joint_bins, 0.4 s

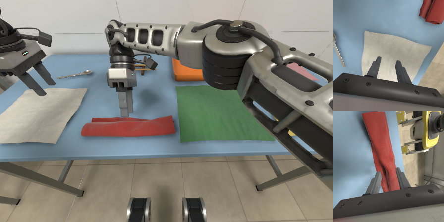R joints 95 -20 -105 38 -44 105 -33, 376 120 51, -59 -2 -81, -81 -2 59, 41. L joints 119 66 -115 92 -78 91 -65, 447 387 90, 0 0 -100, -100 -2 0, 41. Torso joints 254. Base. Head 0 49. Camera 118 0 345, 66 0 -75, 0 -100 0

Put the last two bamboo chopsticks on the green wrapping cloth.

155 143 124 167 125 101 140 95 129 128 128 128 128 129 128 94 126 128 128 128 128 128
